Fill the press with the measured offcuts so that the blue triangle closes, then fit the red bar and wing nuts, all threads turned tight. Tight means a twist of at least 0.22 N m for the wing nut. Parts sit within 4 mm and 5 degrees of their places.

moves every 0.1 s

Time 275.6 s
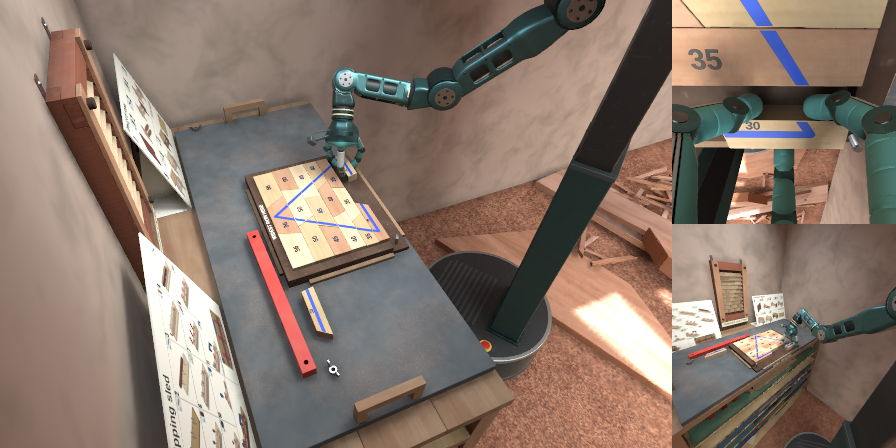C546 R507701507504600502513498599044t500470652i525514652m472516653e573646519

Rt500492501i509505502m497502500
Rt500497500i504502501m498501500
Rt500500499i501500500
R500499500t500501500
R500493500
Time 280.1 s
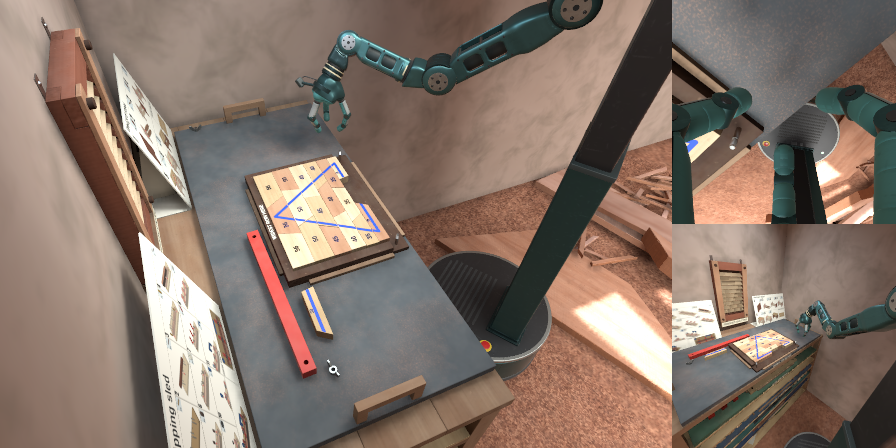C546 R496687541499600501579500561057t500463653i532518652m468518653e573643533

hold
R500500500
hold
B500500505
B500500514
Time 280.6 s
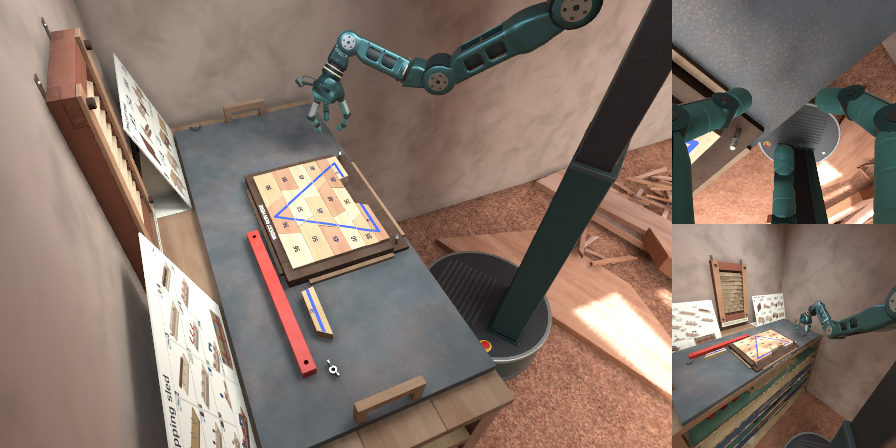C546 R495687541499600501579501561057t500463653i532518652m468518653e573643533

B500500525
R500500498 B500500535
B501500544
R500500498 B501500553
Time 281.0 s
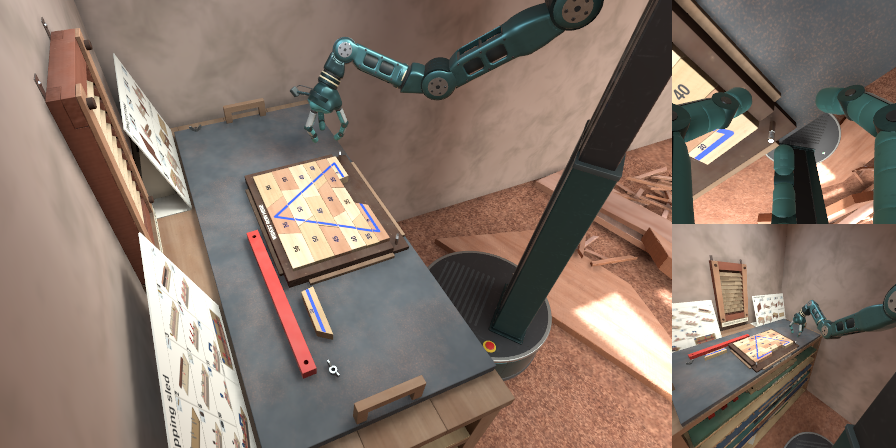C546 R493687526498600501573501568057t500463653i532518652m468518653e570643526

B501500561
B501500567
R500500499 B502500573
B502500578
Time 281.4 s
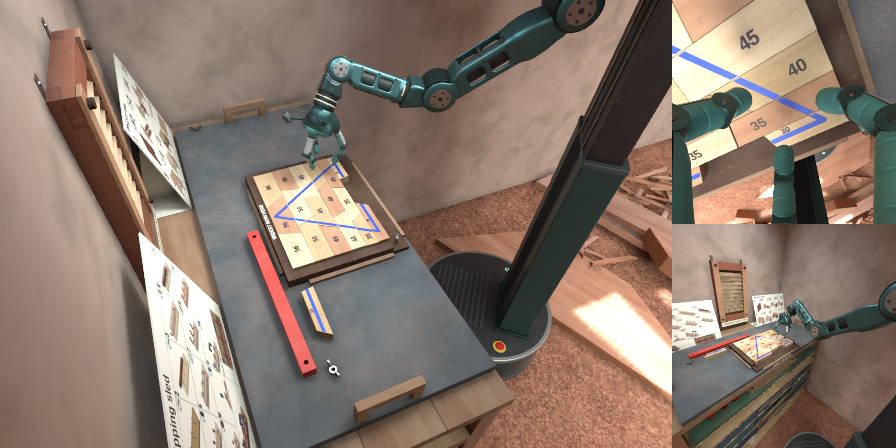C546 R491687499498600501561501579057t500463653i532518652m468518653e567643510

B502500582
B502500583
B502500584
R500499500 B502500584
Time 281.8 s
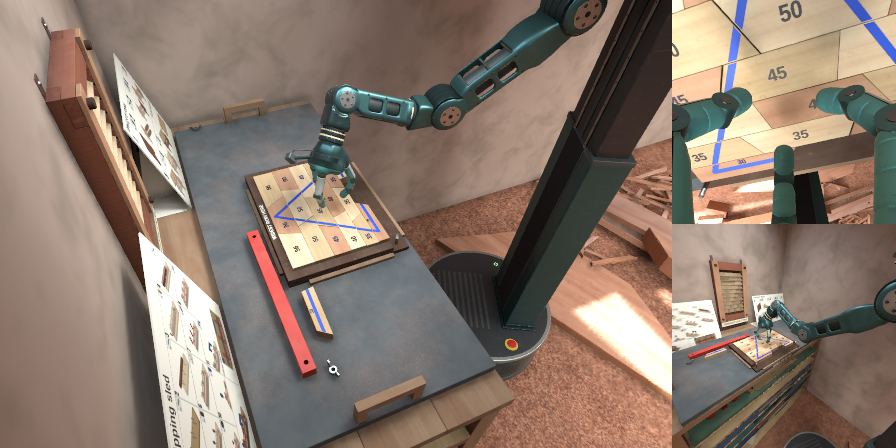C546 R498687457498600500538500593057t500463653i532518652m468518653e568643489

B502500582
B502500578
B502500575
B502500569
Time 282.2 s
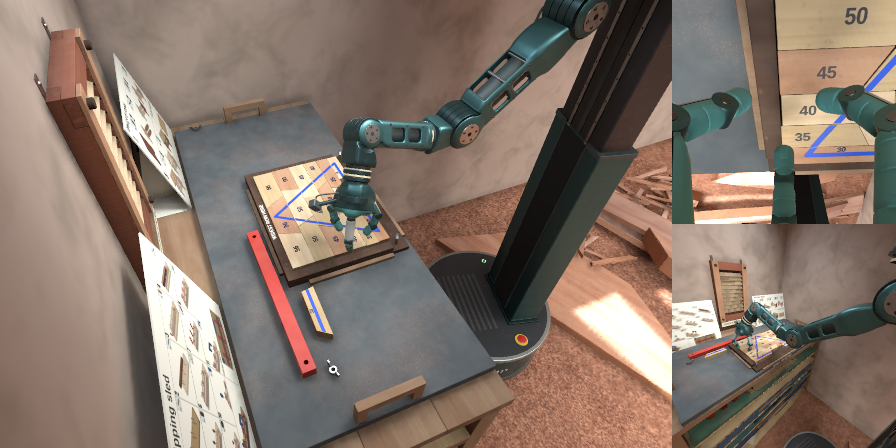C546 R512687422498600500515500599057t500463653i532518652m468518653e573643470

B502499562
R500500501 B502499554
B502499547
B501499538
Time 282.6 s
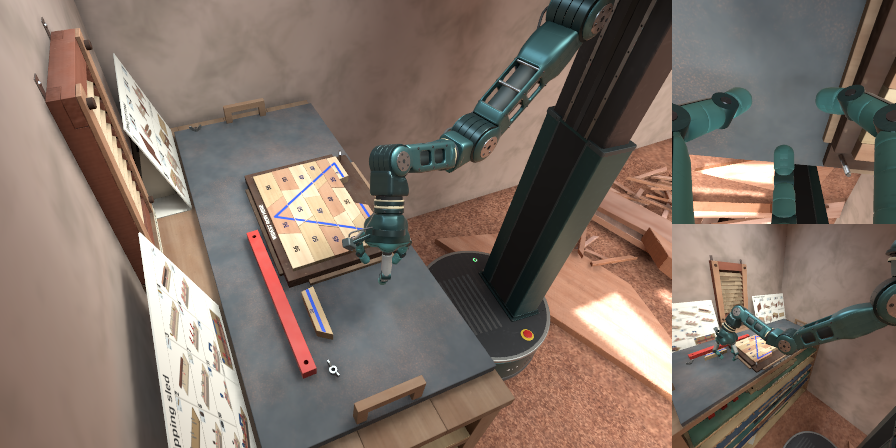C546 R527687401498600500499500600057t500463653i532518652m468518653e579643458

R499500501 B501499528
B501499516
R499500502 B502499506
B509499501
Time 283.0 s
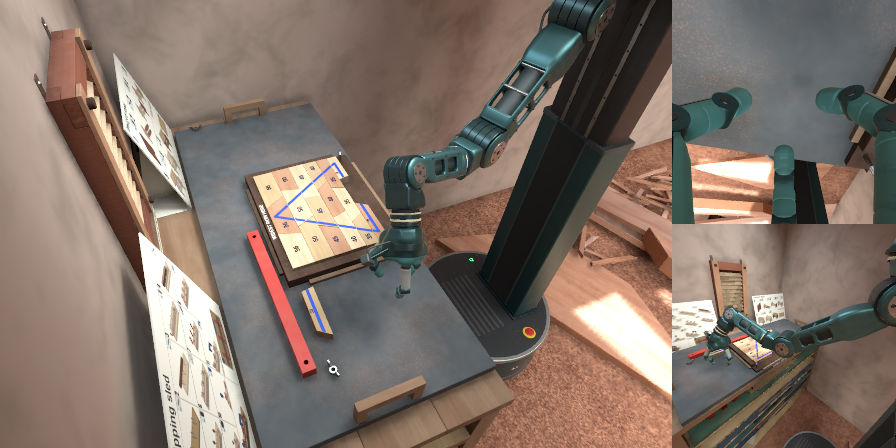C546 R533687394498600499493500600057t500463653i532518652m468518653e582643454

R499500501 B523499500
B538500505
B550500511
B557501511
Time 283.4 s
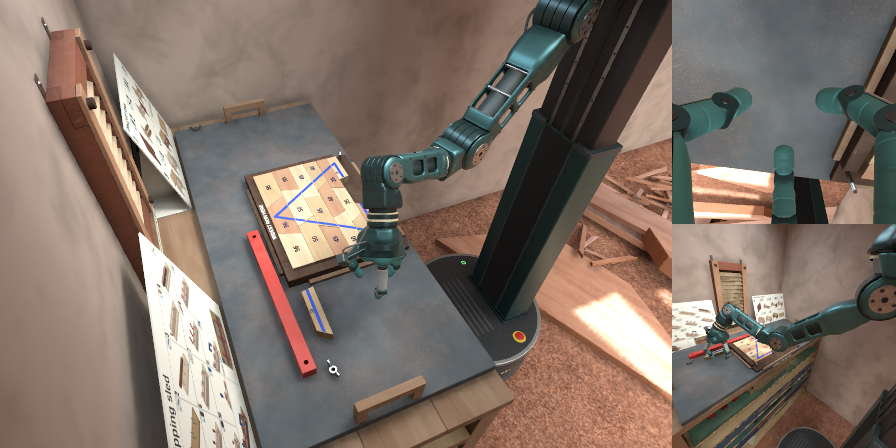C546 R519687392498600499495501600057t500463653i532518652m468518653e568643450

B557501510
B552501509
B543501507
R503497502 B530501507
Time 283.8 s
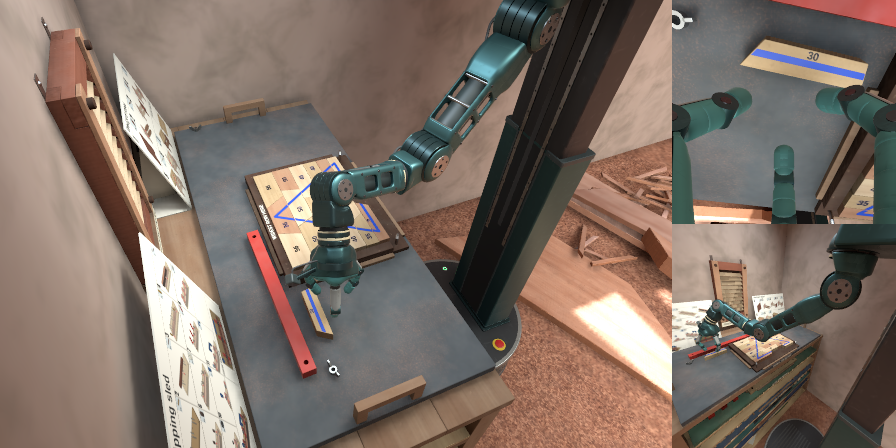C546 R497688382499600499494500600057t500463653i532518652m468518653e548643442

B513501506
hold
hold
hold
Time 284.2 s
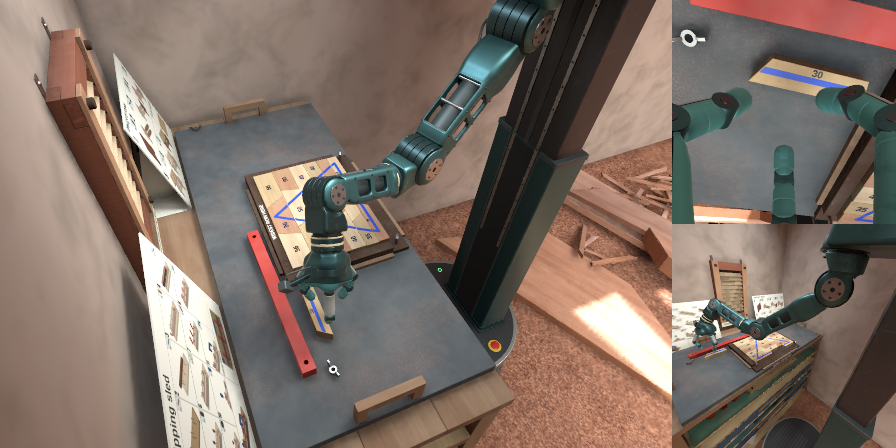C546 R497687379498600499492500600057t500463653i532518652m468518653e545643439

hold
hold
hold
hold
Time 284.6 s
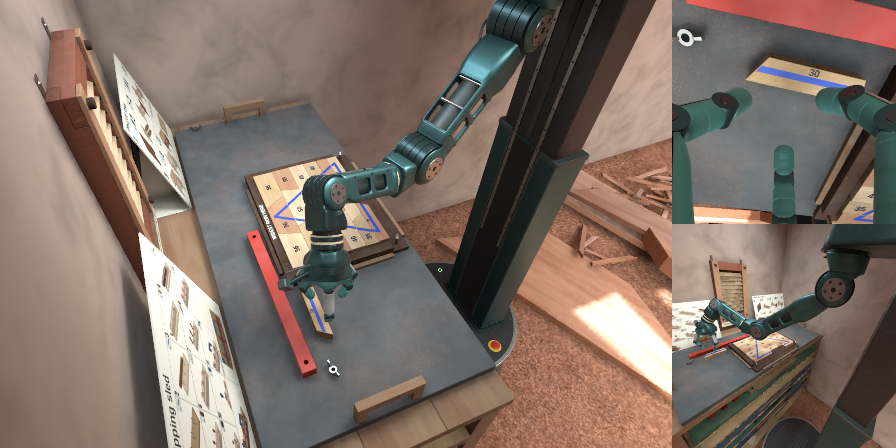C546 R496688380499600499493501600057t500463653i532518652m468518653e545643440

hold
R492505505500508500500 B500500500
R482512509500515499500
R479515511500516498500
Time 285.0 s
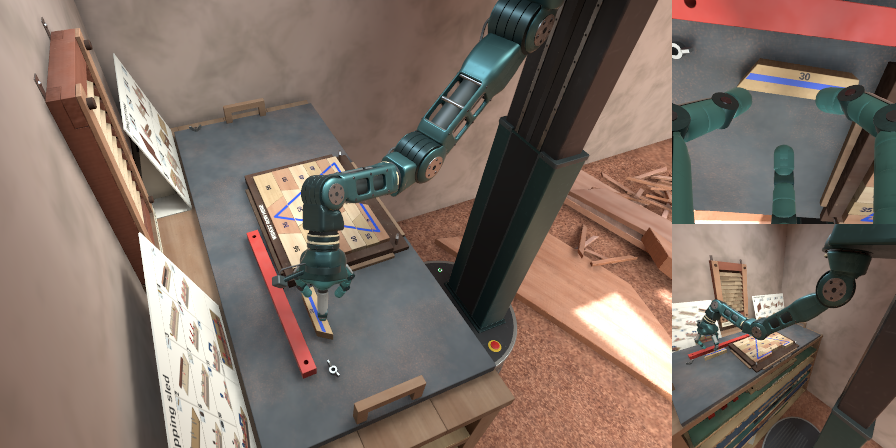C546 R493690382499600500504500600057t500463653i532518652m468518653e544643441

R483511508500513499500
R490506505500508500500
hold
R501500500
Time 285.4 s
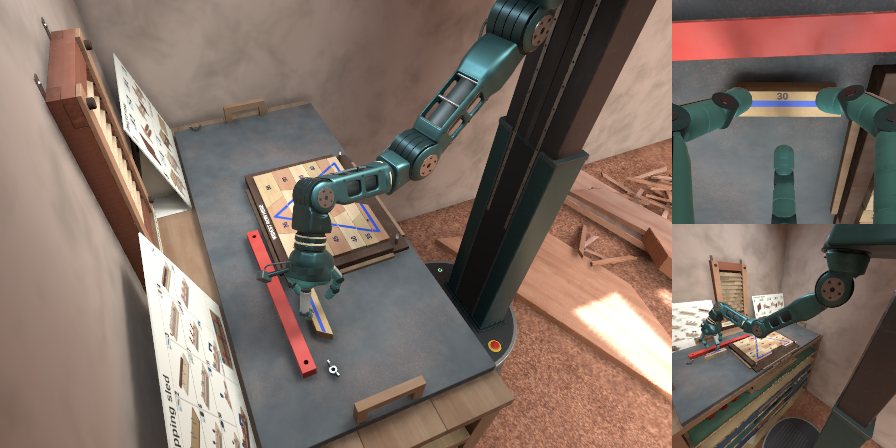C546 R488693384500600500516500599057t500463653i532518652m468518653e543642442

hold
hold
hold
R499505500
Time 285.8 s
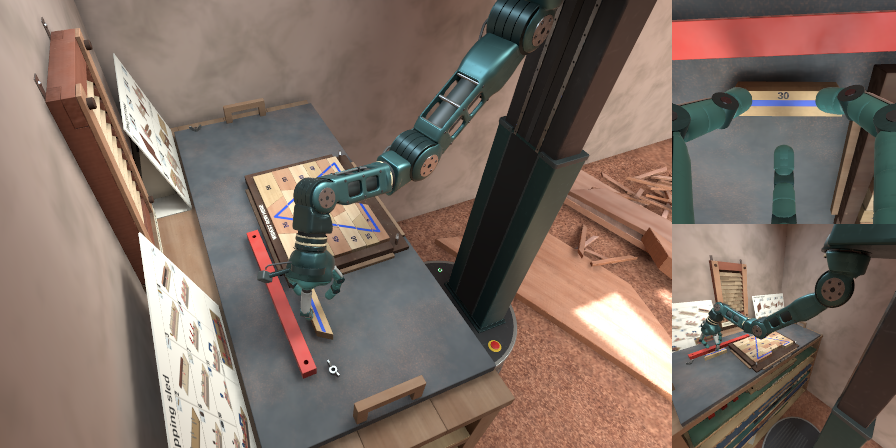C546 R488693384500600500516500599057t500463653i532518652m468518653e543642442

R499510500
R499513500
R500514500
R500516500
